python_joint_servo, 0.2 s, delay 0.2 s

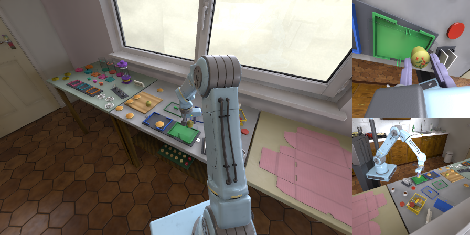R joints 10 33 4 103 -25 52 5, 560 -81 896, -1 -10 -100, -29 -95 10, 36. Torso joints 467. Base. Head -18 42. Camera 20 159 1461, 71 -23 -67, -31 -95 0
arm.servo_j([0.174, 0.584, 0.071, 1.799, -0.436, 0.901, 0.081])
arm.gripper.move(0.036)
torso.move(0.467)
base.move(0.000, 0.000, 0.000)
head.move(-0.314, 0.732)

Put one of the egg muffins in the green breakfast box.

arm.servo_j([0.147, 0.616, 0.047, 1.835, -0.455, 0.808, 0.133])
arm.gripper.move(0.035)
